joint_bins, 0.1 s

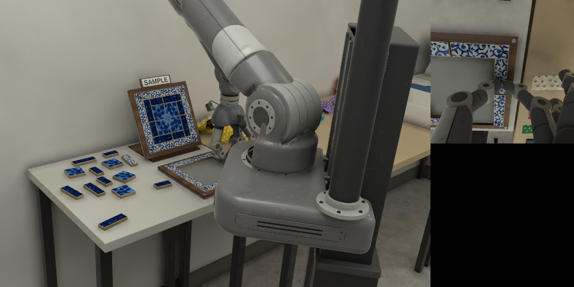R joints 39 57 -45 100 39 54 5, 232 -531 838, -1 -1 -100, -64 -77 1, 2, tips 0 -14 176, 30 106 170, 0 11 178, -30 107 170. Torso joints 793. Base. Camera 53 917 1482, 14 -91 -39, -98 -17 6

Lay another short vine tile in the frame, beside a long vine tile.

128 128 128 128 128 128 128 0 128 128 128 128 130 128 128 129 128 128 129 128 128 128 128 128
